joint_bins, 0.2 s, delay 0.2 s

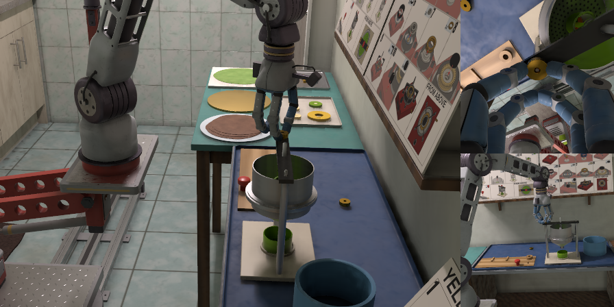R joints 38 20 88 0 73 81, 749 -335 243, 0 1 -100, -49 -87 0, 19, tips 18 -17 146, 18 18 146, -18 6 143, -18 -5 142. Torso joints 305. Camera 694 -1388 675, -3 91 -42, 100 4 2

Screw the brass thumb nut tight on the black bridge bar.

127 128 128 128 128 146 7 128 128 128 128 128 128 128 128 128 128 128 128 128
